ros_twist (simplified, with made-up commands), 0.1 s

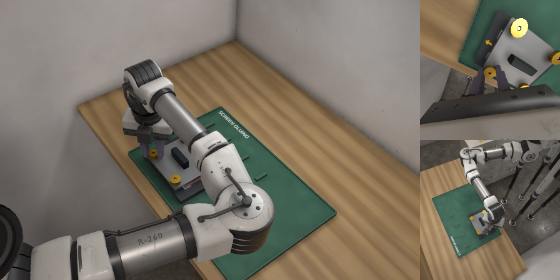R 558 323 53, 0 0 -100, 81 -58 0, 25. Base. Camera 399 -345 819, 29 62 -73, 91 -41 1

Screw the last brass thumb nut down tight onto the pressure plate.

twist: {linear: {x: 0.006, y: 0.002, z: -0.002}, angular: {x: 0.00, y: 0.00, z: -2.08}}
gripper: {position: 0.019}
cmd_vel: {linear: {x: 0.000, y: 0.000}, angular: {z: 0.00}}
